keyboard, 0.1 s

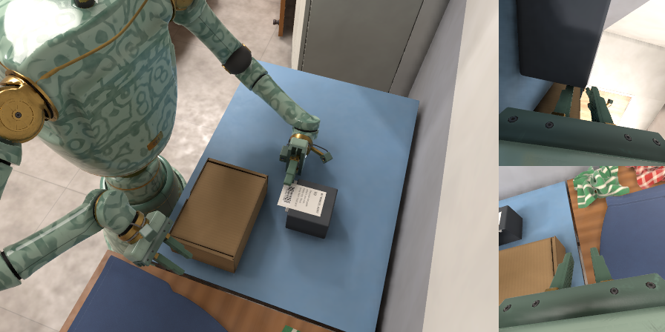R -149 919 368, 68 67 -29, -38 -1 -93, 30. L 105 988 615, -30 1 -95, 0 -100 -1, 27. Base. Camera 1063, 0 83 56, 100 0 0

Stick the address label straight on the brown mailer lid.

L> a1 x6
